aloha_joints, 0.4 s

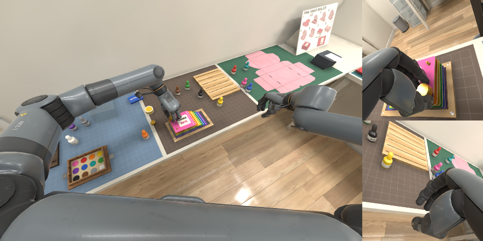R joints 42 101 -71 127 43 -34 65, 521 -335 154, 0 1 -100, 100 7 0, 21, tips 17 28 123, 25 66 125, 6 66 124, -13 40 67. L joints 55 46 -60 89 108 -76 -80, 512 83 82, -1 -3 -100, 56 83 -3, 19, tips 17 -30 123, 25 -66 125, 6 -65 124, -13 -42 57. Torso joints 697. Base. Head 4 56. Camera 121 6 639, 56 4 -83, 7 -100 0
[0.954, 0.800, -1.051, 1.552, 1.885, -1.335, -1.396, 0.19, 0.017, -0.030, 0.123, 0.025, -0.066, 0.125, 0.006, -0.065, 0.124, -0.013, -0.042, 0.057, 0.735, 1.760, -1.232, 2.219, 0.750, -0.587, 1.126, 0.22, 0.017, 0.028, 0.123, 0.025, 0.066, 0.125, 0.006, 0.066, 0.124, -0.013, 0.040, 0.067, 0.697, 0.000, 0.000, 0.000, 0.068, 0.977]

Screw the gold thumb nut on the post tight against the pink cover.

[1.121, 0.541, -1.155, 1.249, 1.854, -1.778, -2.017, 0.04, 0.016, -0.042, 0.120, 0.025, -0.060, 0.124, 0.006, -0.061, 0.122, -0.013, -0.043, 0.057, 0.734, 1.760, -1.232, 2.218, 0.748, -0.585, 1.127, 0.22, 0.017, 0.028, 0.123, 0.025, 0.066, 0.125, 0.006, 0.067, 0.124, -0.013, 0.040, 0.067, 0.697, 0.000, 0.000, 0.000, 0.067, 0.976]
